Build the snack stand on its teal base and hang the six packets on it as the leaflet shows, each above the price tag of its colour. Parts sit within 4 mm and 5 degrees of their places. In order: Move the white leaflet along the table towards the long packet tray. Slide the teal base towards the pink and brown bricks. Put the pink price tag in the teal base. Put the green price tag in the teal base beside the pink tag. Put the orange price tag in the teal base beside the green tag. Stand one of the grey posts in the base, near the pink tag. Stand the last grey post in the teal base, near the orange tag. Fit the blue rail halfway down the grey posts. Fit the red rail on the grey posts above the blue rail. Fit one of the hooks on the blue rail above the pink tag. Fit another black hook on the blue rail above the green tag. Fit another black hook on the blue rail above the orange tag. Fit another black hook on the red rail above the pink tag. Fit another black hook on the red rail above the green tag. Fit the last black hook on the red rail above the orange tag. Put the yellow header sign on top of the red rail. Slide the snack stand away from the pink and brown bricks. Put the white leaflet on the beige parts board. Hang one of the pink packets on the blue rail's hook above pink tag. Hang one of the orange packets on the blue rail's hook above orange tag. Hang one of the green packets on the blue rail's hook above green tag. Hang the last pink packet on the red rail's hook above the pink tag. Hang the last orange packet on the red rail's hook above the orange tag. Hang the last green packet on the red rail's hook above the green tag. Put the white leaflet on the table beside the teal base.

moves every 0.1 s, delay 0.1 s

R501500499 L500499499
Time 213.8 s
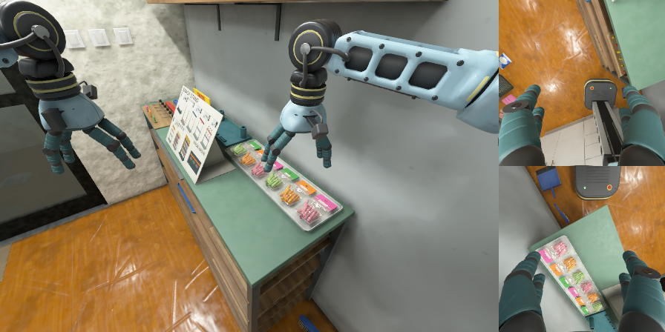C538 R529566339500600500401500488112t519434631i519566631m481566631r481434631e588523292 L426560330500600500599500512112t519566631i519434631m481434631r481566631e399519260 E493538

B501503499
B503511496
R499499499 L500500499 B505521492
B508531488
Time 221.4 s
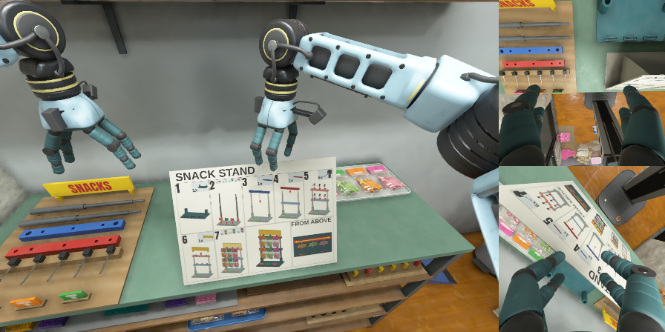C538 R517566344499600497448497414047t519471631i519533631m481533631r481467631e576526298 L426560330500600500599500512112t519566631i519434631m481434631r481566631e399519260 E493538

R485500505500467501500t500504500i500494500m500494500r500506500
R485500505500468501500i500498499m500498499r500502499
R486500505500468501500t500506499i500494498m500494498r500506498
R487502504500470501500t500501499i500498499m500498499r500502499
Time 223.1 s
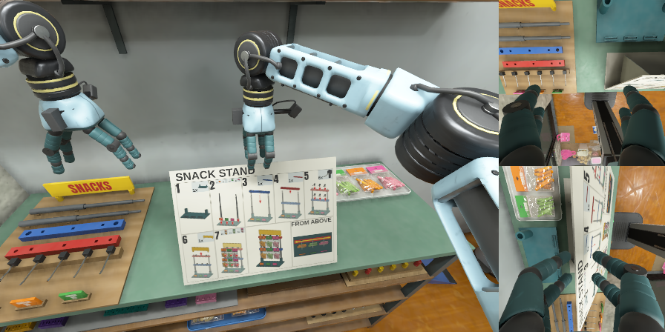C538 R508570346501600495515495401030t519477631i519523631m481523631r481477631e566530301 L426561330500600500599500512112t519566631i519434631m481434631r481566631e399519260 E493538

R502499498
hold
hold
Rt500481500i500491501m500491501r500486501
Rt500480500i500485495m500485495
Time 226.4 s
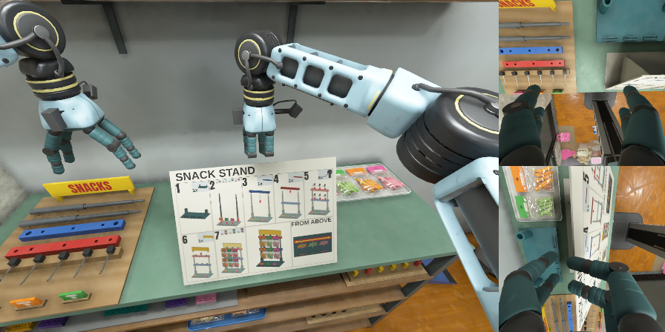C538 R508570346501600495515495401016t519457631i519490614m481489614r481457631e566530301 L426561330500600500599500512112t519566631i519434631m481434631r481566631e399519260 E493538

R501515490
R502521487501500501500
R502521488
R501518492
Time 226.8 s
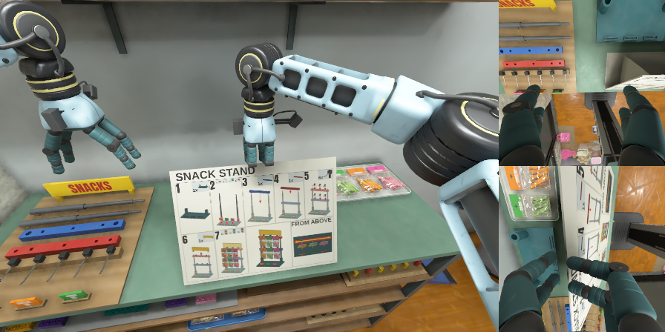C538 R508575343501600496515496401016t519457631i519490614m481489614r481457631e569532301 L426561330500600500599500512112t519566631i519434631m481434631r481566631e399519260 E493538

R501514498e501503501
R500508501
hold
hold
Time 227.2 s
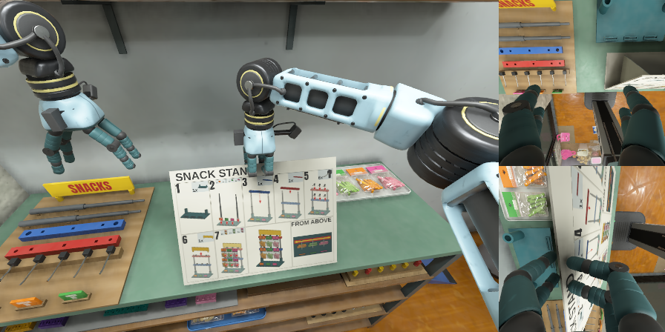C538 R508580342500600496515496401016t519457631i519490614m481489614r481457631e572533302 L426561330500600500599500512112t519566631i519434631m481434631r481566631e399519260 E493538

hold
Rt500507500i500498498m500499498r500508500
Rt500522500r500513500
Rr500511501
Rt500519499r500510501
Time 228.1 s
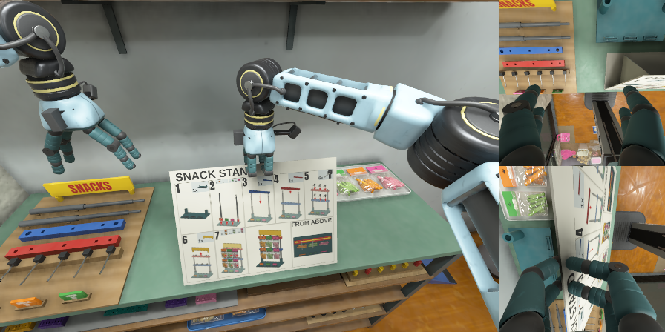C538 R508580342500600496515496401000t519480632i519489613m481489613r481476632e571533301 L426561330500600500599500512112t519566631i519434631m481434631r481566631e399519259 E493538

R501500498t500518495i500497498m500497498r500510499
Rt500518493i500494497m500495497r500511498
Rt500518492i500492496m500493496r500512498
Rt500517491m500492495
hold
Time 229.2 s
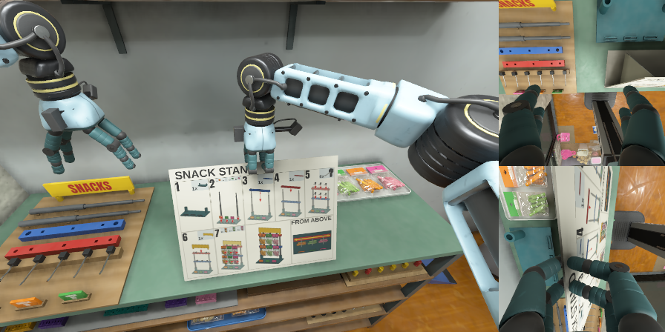C538 R508577342500600495515496401000t519482632i519490614m481490614r481481633e571532301 L426561330500600500599500512112t519566631i519434631m481434631r481566631e399519259 E493538

R500494498
hold
hold
hold
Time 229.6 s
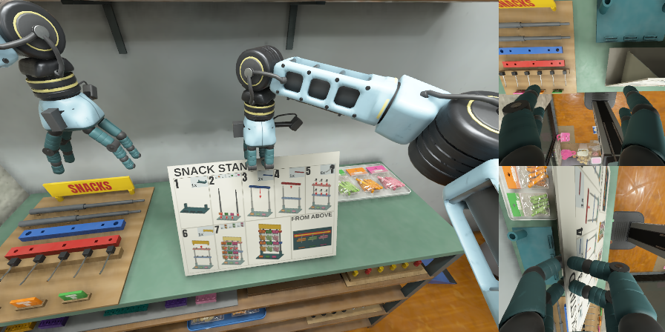C538 R508575342500600496515496401000t519482632i519490614m481490615r481481634e571531301 L426560330500600500599500512112t519566631i519434631m481434631r481566631e399519259 E493538

hold
hold
R510499500499500500500
R520499501498500500500
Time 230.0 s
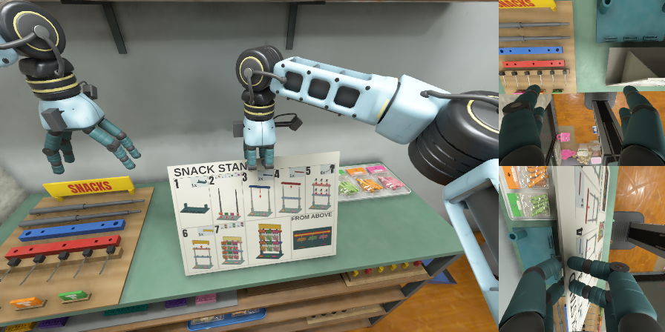C538 R508575342500600496515496401000t519482632i519490614m481490615r481481634e571531301 L426561330500600500599500512112t519566631i519434631m481434631r481566631e399519259 E493538

R532498502497500500500
R540498502497500500500
R548498503497499500500
R552498504496499500500
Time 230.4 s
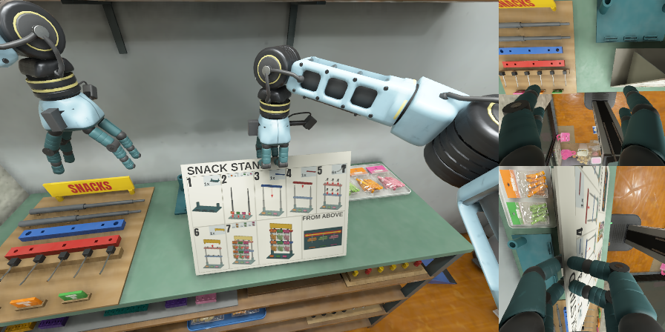C538 R518575343500600493515493401000t519482632i519490614m481489615r481481634e578532300 L426561330500600500599500512112t519566631i519434631m481434631r481566631e399519259 E493538

R555498505
R556498506497500499500
R556498507
R556498508498500499500
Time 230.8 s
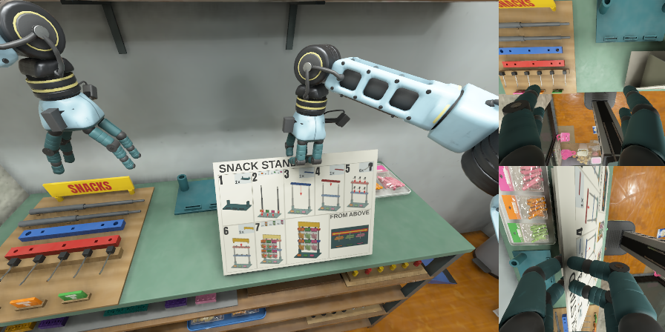C538 R537575345500599490516490402000t519482632i519490614m481489615r481481634e589534296 L426560330500600500599500512112t519566631i519434631m481434631r481566631e399519259 E493538

R556499508
R555499508
R555499508499500499500
R555499508e512501492
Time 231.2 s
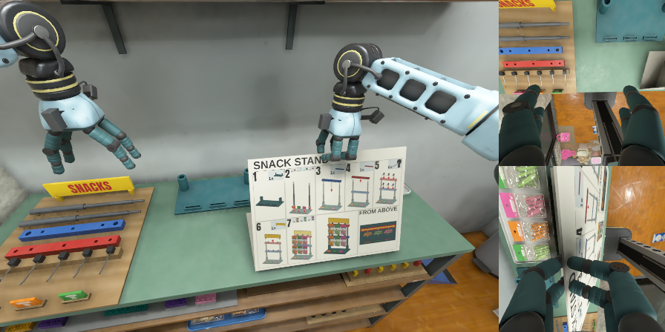C538 R557575349500599488516488402000t519482632i519490614m481489615r481481634e598536292 L426560330500600500599500512112t519566631i519434631m481434631r481566631e399519259 E493538

R555499508499500499500e510500492
R555498508
R553498508
R550499507499500499500
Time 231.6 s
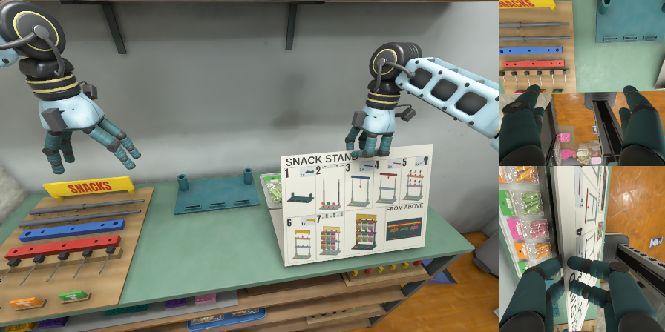C538 R577575352500599487516487402000t519482632i519490614m481489615r481481634e603537289 L426560330500600500599500512112t519566631i519434631m481434631r481566631e399519259 E493538

R544500506
R536501505
R524504503
R512508501
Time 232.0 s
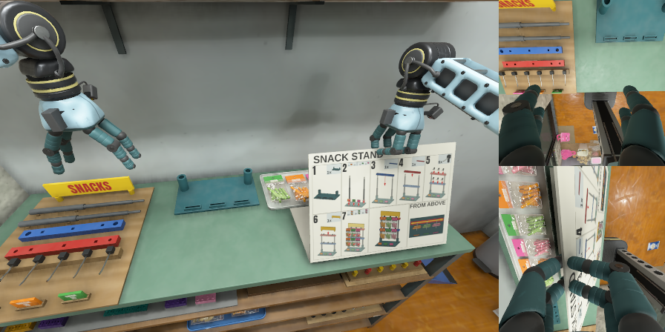C538 R594575355500599486516486402000t519482632i519490614m481489615r481481634e604538288 L426561330500600500599500512112t519566631i519434631m481434631r481566631e399519259 E493538

R504509499
R501507499
R500504499
R499501498
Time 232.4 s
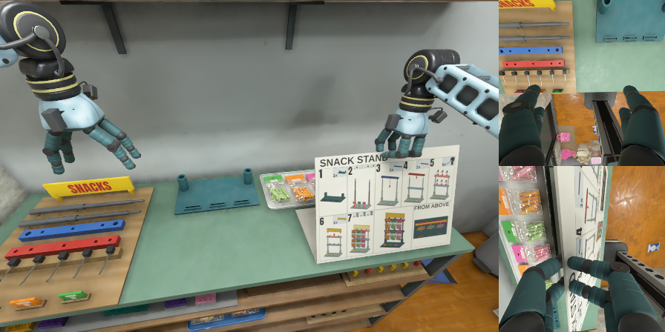C538 R597579356500599486516486402000t519482632i519490614m481489615r481481634e605539288 L426561330500600500599500512112t519566631i519434631m481434631r481566631e399519259 E493538

hold
hold
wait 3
R498498498
R497498498
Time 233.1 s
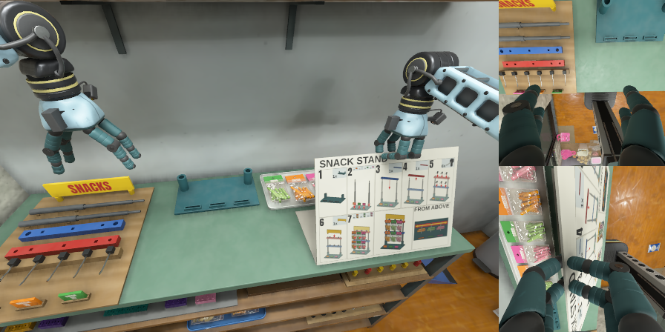C538 R597579356500599486516486402000t519482632i519490614m481489615r481481634e605539288 L426561330500600500599500512112t519566631i519434631m481434631r481566631e399519259 E493538

hold
hold
hold
Rt500490500i500503504m500503504r500491500
Rt500479501i500505506m500505506r500485502
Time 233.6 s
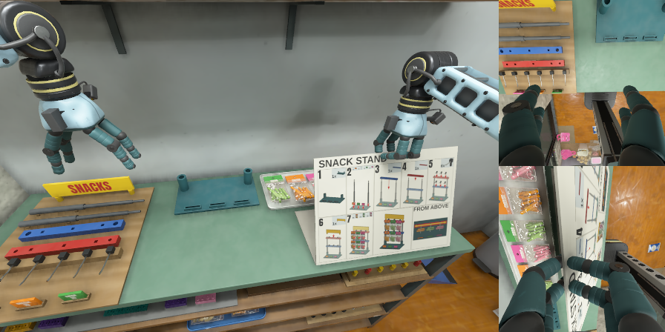C538 R597579356500599486516486402000t519482632i519490614m481489615r481481634e605539288 L426561330500600500599500512112t519566631i519434631m481434631r481566631e399519259 E493538

Rt500477500i500506506m500506506r500483501
R500500498t500477499r500483501
Rt500486498i500500501m500501501r500491499
Rt500496499i500498499m500499499r500494497
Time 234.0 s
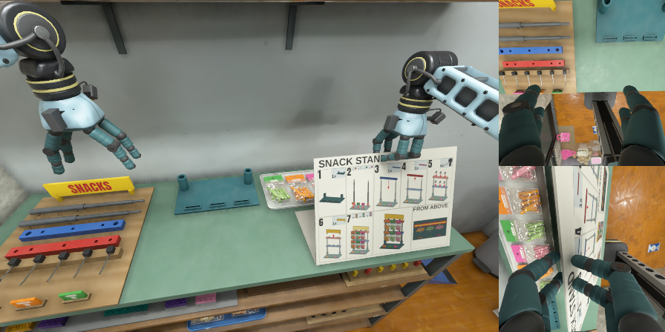C538 R597579356500599486516486402020t519459632i519495620m481494620r481465635e605539288 L426561330500600500599500512112t519566631i519434631m481434631r481566631e399519260 E493538

Rt500502500r500494497
Rt500504500r500496497
R499499499m500499499
hold
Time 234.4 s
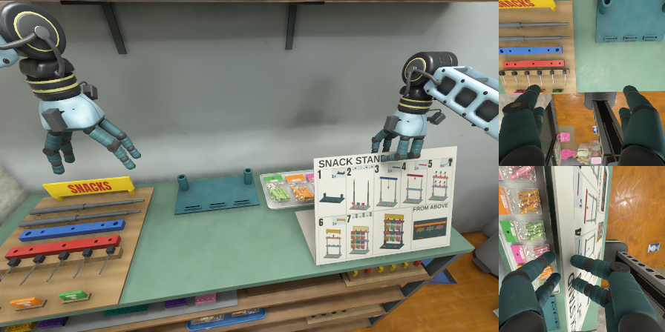C538 R597579356501599486516486402022t519455631i519493619m481493619r481458632e605539288 L426561330500600500599500512112t519566631i519434631m481434631r481566631e399519260 E493538

Rt500501500
hold
hold
R499490501
R497481504
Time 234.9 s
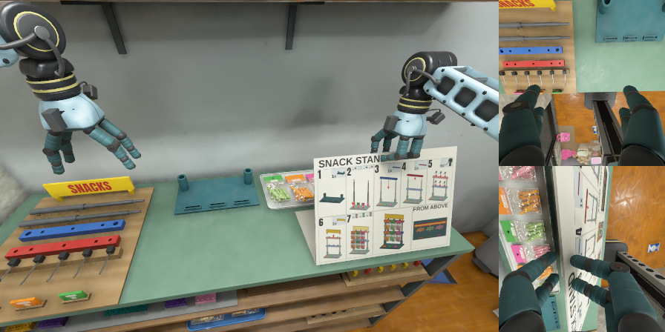C538 R597579356501599486516486402020t519457631i519493619m481493619r481457631e605539288 L426561330500600500599500512112t519566631i519434631m481434631r481566631e399519260 E493538

R490472506501499499500
R480470504502497499500
R462475493504495497500
R446484481505494496500
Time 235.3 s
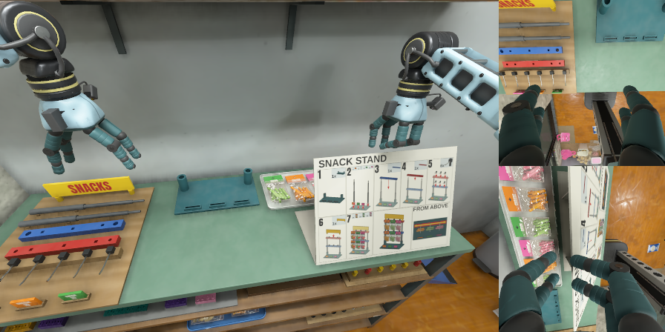C538 R592570358501599487518487402020t519457631i519493619m481493619r481457631e600536291 L426561330500600500599500512112t519566631i519434631m481434631r481566631e399519259 E493538

R437490472506492495500e509493490
R433494470507491495500e503491494
R432498471508489495500
R431502473509488494500
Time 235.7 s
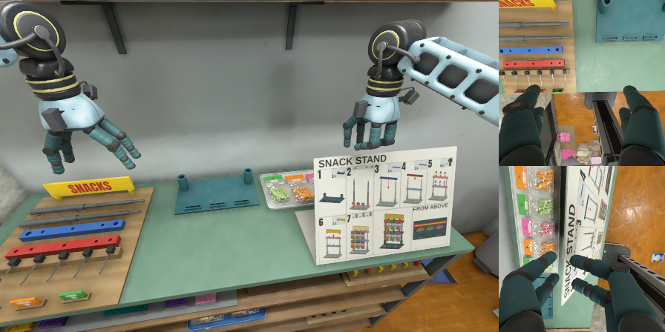C538 R570566350510599497527494404020t519457631i519493619m481493619r481457631e603533288 L426560330500600500599500512112t519566631i519434631m481434631r481566631e399519260 E493538

R430506476510485493500
R430510477511484492500
R430514478513482491500
R431516479514481490500
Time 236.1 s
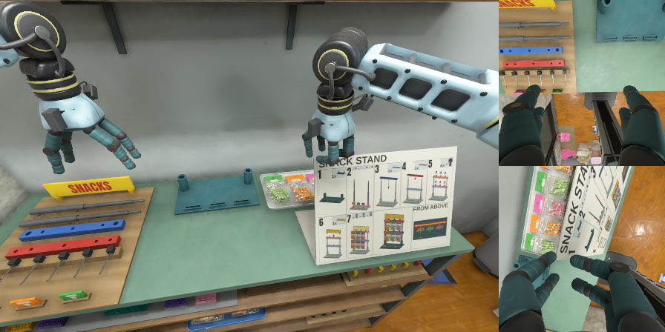C538 R545569342519597513544503410020t519457631i519493619m481493619r481457631e598530290 L426561330500600500599500512112t519566631i519434631m481434631r481566631e399519260 E493538

R431518480515480489500
R431518480515480490500e451489515
R433518481514480490500
R438517482513481491500
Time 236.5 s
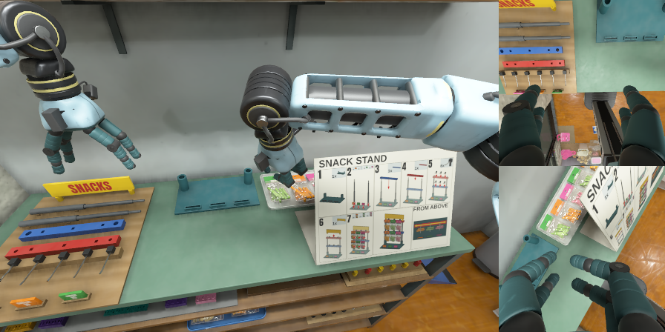C538 R521575335527589536565511425020t519457631i519493619m481493619r481457631e583526296 L426561330500600500599500512112t519566631i519434631m481434631r481566631e399519260 E493538

R449515485511484492500
R463511488509488495500
R479506492505493497500
hold
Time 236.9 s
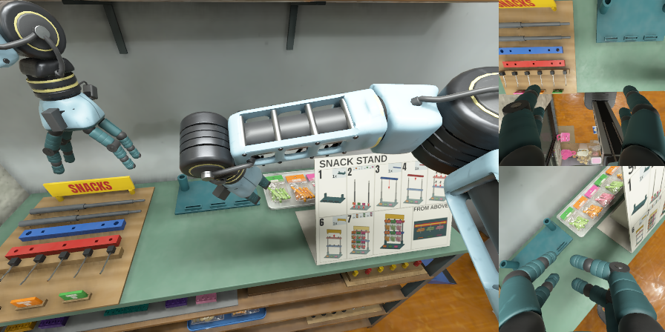C538 R504579331527581552579513440020t519457631i519493619m481493619r481457631e566524299 L426561330500600500599500512112t519566631i519434631m481434631r481566631e400519260 E493538

hold
hold
hold
hold
hold
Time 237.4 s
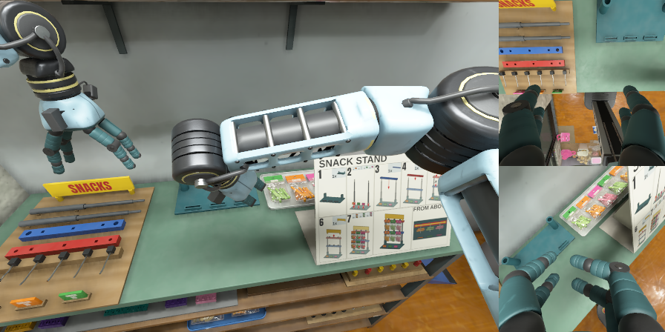C538 R502580330527580553580513441020t519457631i519493619m481493619r481457631e563524299 L426561330500600500599500512112t519566631i519434631m481434631r481566631e399519260 E493538

R502500500
R503500500
hold
hold
hold
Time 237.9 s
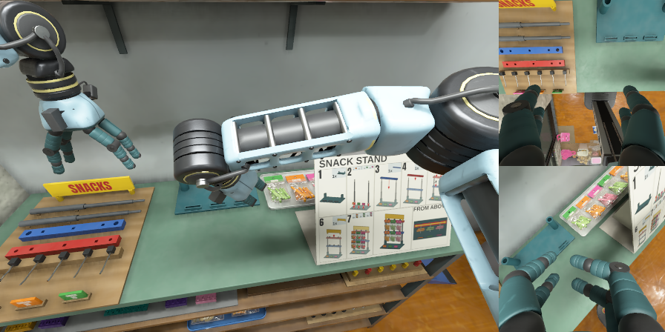C538 R502580331527580553580513441020t519457631i519493619m481493619r481457631e564525299 L426561330500600500599500512112t519566631i519434631m481434631r481566631e399519260 E493538

L489499492
L474499486
L457499477
L448499473
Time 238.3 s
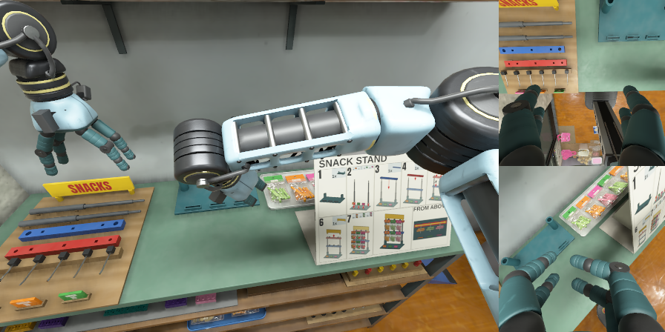C538 R502580331527580553580513441020t519457631i519493619m481493619r481457631e563525299 L422560328500600500599500512112t519566631i519434631m481434631r481566631e397520257 E493538

L451499474
L462500479
L479500488
hold
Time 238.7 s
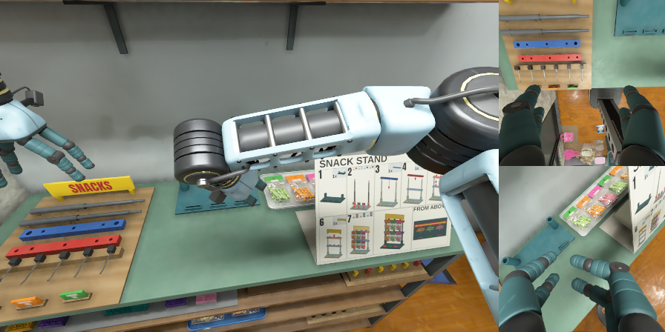C538 R503580331527580553580513441020t519457631i519493619m481493619r481457631e564525299 L405560320501600501599499512112t519566631i519434631m481434631r481566631e389525248 E493538

hold
hold
hold
hold
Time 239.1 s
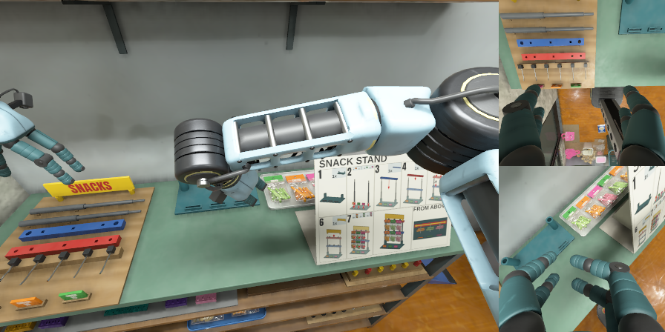C538 R503580331527580553580513441020t519457631i519493619m481493619r481457631e564525299 L403561319500600500599500512112t519566631i519434631m481434631r481566631e387526246 E493538

hold
L502498498
hold
L502498498
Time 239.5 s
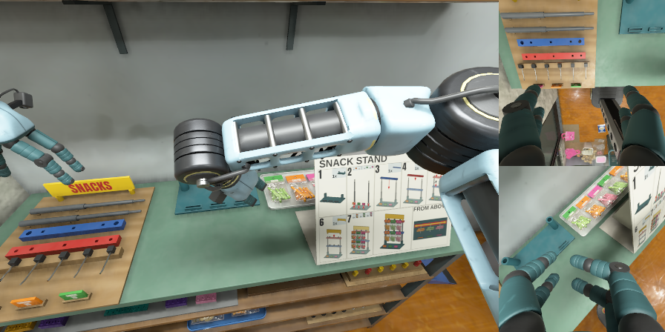C538 R503580331527580553580513441020t519457631i519493619m481493619r481457631e564525299 L403560319500600500599500512112t519566631i519434631m481434631r481566631e388526246 E493538

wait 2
L502500499
L506502503501499498500
L513507509503496494500
L523513517504493490500
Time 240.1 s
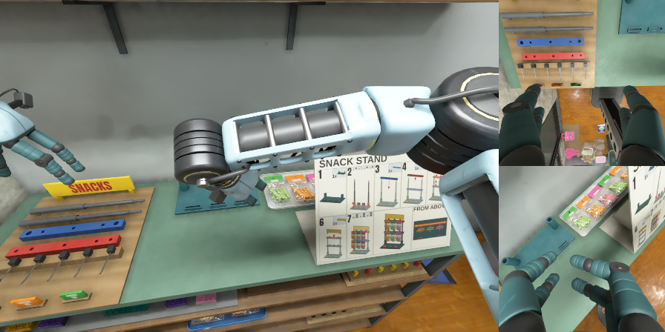C538 R503580331527580553580513441020t519457631i519493619m481493619r481457631e564525299 L404561319501600500599499513112t519566631i519434631m481434631r481566631e388526247 E493538

L533519525505490485500
L543523532506486479500e501516517
L555523539507479471500e500523518
L571513546507471459500e499528518
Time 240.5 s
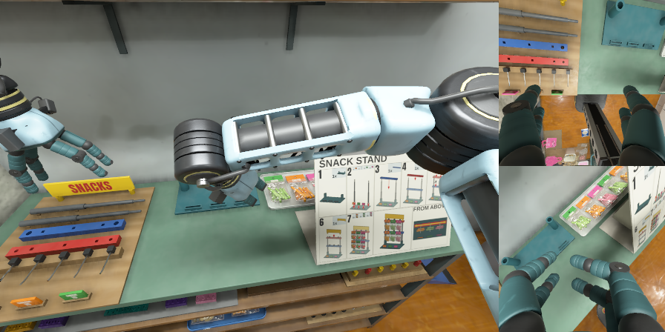C538 R503580331527580553580513441020t519457631i519493619m481493619r481457631e564525299 L414567328517598506595482524112t519566631i519434631m481434631r481566631e388529251 E493538

L582495550503462446500e499531516
L583474553497454435500e499535516
L570457556487448425500e499540514
L544445559477446416500e499541511
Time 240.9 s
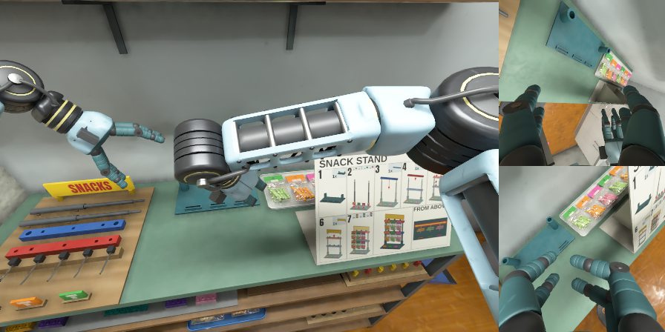C538 R503580331527580553580513441020t519457631i519493619m481493619r481457631e564525299 L442567346562574528552435556112t519566631i519434631m481434631r481566631e388539258 E493538

L510444561467446409500e498545506
L473454562460448403500e499547502
L445472559455453397500e501548501
L446494550450463391500e508552505
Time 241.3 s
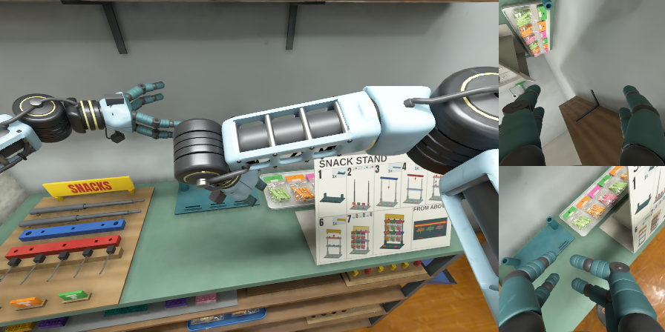C538 R503580331527580553580513441020t519457631i519493619m481493619r481457631e564524299 L451547369576509564440470574112t519566631i519434631m481434631r481566631e388553261 E493538

L469517538446476388500e518557511
L491541525445485388500e524559512
L500563514444488392500e527558508
L499579502443487400500e525554501
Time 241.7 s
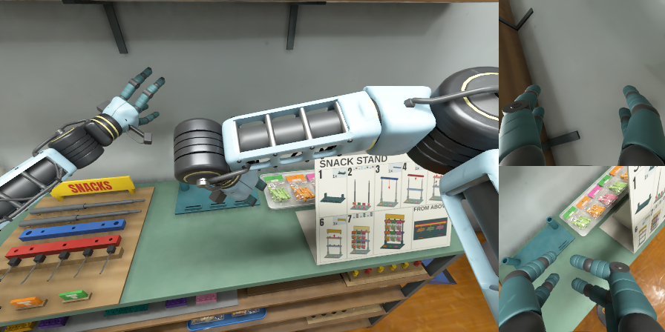C538 R503580331527580553580513441020t519457631i519493619m481493619r481457631e564524299 L437549386535485593469591527112t519566631i519434631m481434631r481566631e392570263 E493538

L498587490444487411500e522547495
L502584479448487424500e518539491
L507572473454489438500e514531490
L510557472462491452500e511524491
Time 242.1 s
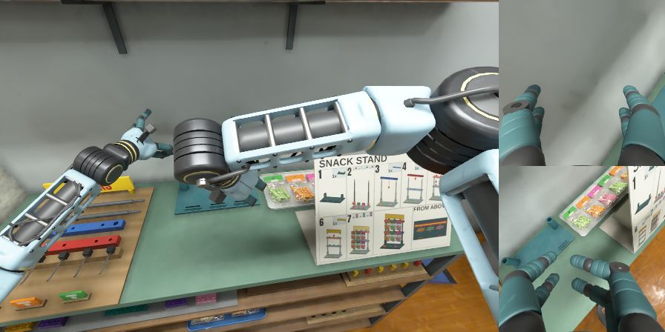C538 R503580331527580553580513441020t519457631i519493619m481493619r481457631e564524299 L435579384521522595573561470112t519566631i519434631m481434631r481566631e399587262 E493538

L511541475471494465500e509517493
L509525482481496478500
L505512490490498489500
hold
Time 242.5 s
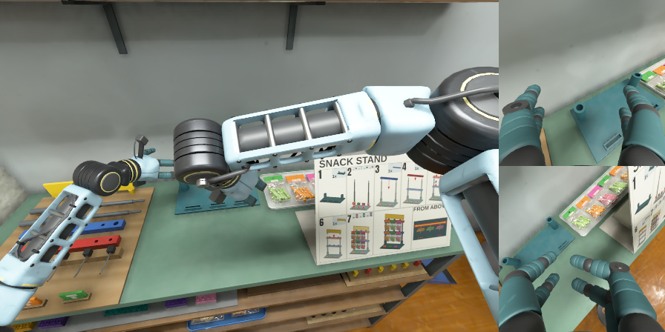C538 R503580331527580553580513441020t519457631i519493619m481493619r481457631e564525299 L439597375530545584593504464112t519566631i519434631m481434631r481566631e402595258 E493538

hold
hold
hold
B501493508
B502478523
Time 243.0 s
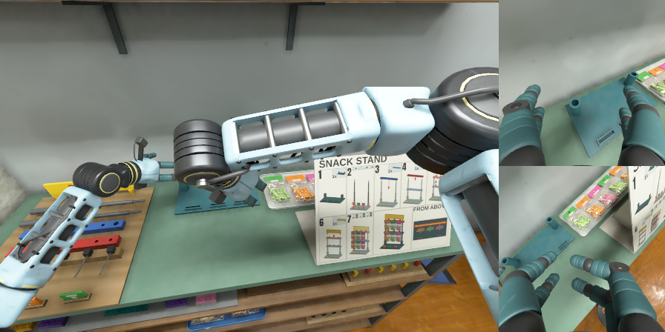C538 R503580331527580553580513441020t519457631i519493619m481493619r481457631e564525299 L439598375531547583594500465112t519566631i519434631m481434631r481566631e403595258 E493538

B504464539
B506456547
B506457545
B504466535
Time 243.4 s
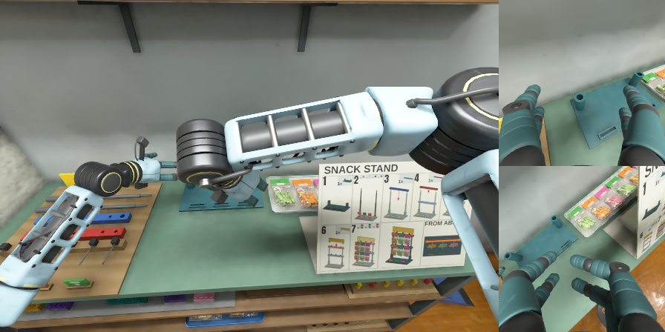C538 R503580331527580554580513441020t519457631i519493619m481493619r481457631e565525299 L440598375531547583594500465112t519566631i519434631m481434631r481566631e403595259 E493538

B502482519
L495500498
hold
hold
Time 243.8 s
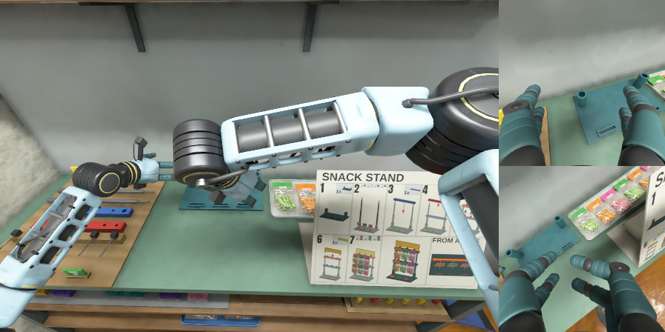C538 R502580331526580553580513441020t519457631i519493619m481493619r481457631e562525298 L438598375531547583594500465112t519566631i519434631m481434631r481566631e401595258 E493538

hold
hold
hold
hold
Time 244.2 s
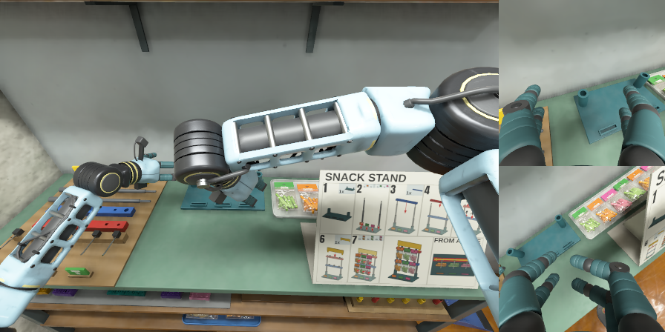C538 R503580331527580553580513441020t519457631i519493619m481493619r481457631e564525299 L439598375531547583594500465112t519566631i519434631m481434631r481566631e403595258 E493538

hold
hold
hold
hold
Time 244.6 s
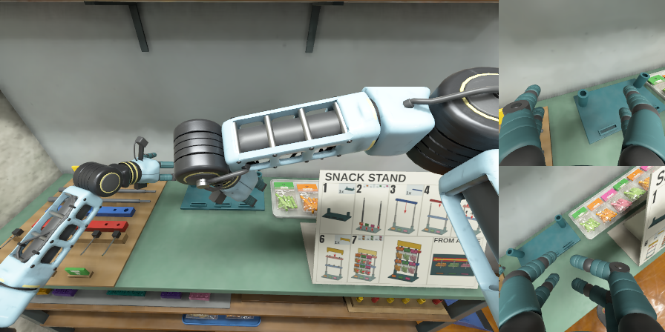C538 R503580331527580553580513441020t519457631i519493619m481493619r481457631e564525299 L439598375531547583594500465112t519566631i519434631m481434631r481566631e403595258 E493538

E512497
E538491
E569485
E589480
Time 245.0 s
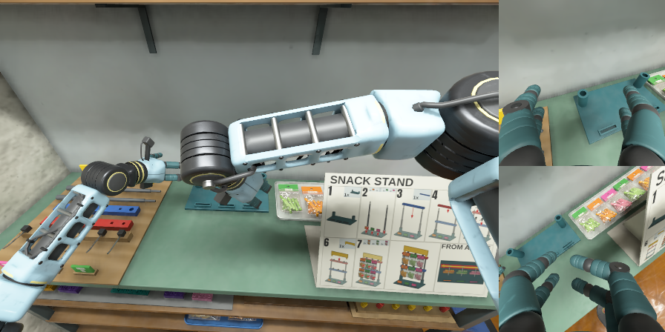C538 R508580330529580552577513437020t519457631i519493619m481493619r481457631e567525296 L447598378535547581592500460112t519566631i519434631m481434631r481566631e404595263 E496537

E588480
E565485
hold
hold
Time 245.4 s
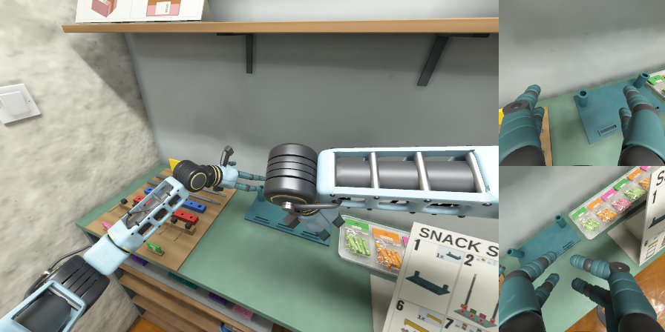C533 R544582322546580538550513414020t519457631i519493619m481493619r481457631e588527268 L504600387562547564572500430112t519566631i519434631m481434631r481566631e424597295 E517533

hold
hold
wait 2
R501501500t500504500i500503502m500503502r500505500 L501500499t500499500i500501500m500501500r500499500
R506506507501498497500t500509500i500541512m500541512r500509500 L504508501t500488500i500512500m500512500r500488500
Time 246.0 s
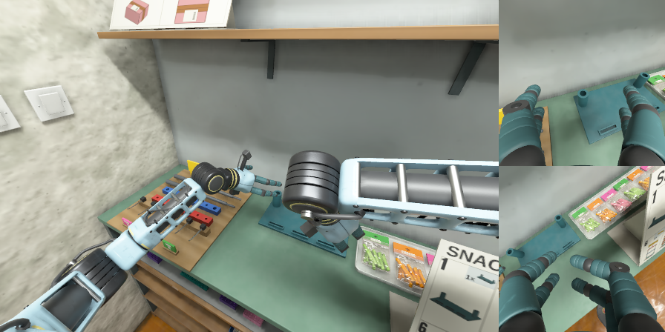C532 R549583319548580536545513412020t519457631i519493619m481493619r481457631e590527264 L512601387565547560568500427112t519566631i519434631m481434631r481566631e428597299 E520532

R511513516502496494500 L508517504
R518522529504493491500 L513528508t500489500i500511500m500511500r500489500
R524529538505491488500 L516535511t500489499i500511499m500511499r500490499
R528534545506489486500 L518535512500500501500t500489500i500511500m500511500r500489500
